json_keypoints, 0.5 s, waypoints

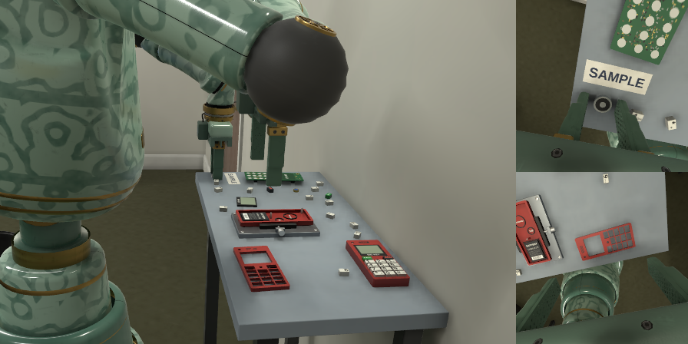R 329 -145 948, 1 0 -100, 1 -100 0, 110. L 311 283 794, 0 0 -100, 1 -100 0, 34. Base. Camera 160 -924 1196, 19 93 -31, 98 -18 6
{"right": {"points": [328.5, -145.2, 1068.4, 328.7, -79.7, 948.6, 329.7, -209.7, 948.1]}, "left": {"points": [311.4, 282.5, 914.0, 311.7, 255.6, 794.0, 311.1, 309.6, 794.0]}, "base": [0.0, 0.0, 0.000]}

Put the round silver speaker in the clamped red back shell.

{"right": {"points": [328.7, -145.2, 1068.2, 328.8, -79.7, 948.5, 329.8, -209.7, 948.0]}, "left": {"points": [311.1, 282.3, 914.4, 311.4, 261.0, 794.4, 310.9, 303.9, 794.4]}}
